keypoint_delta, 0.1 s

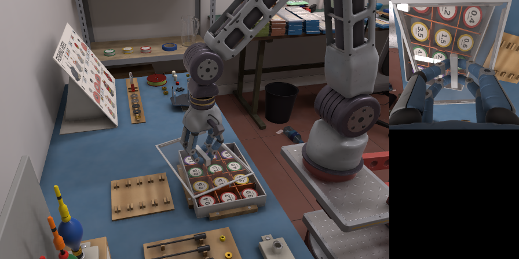R 17 501 658, 0 100 1, -88 0 -47, 7, tips 19 -11 145, 18 12 146, -18 12 146, -18 -11 146. Camera 583, 0 54 84, 100 0 0

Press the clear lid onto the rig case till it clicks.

R535501487499499493508499507t500530481i500455466m500457468r500543469
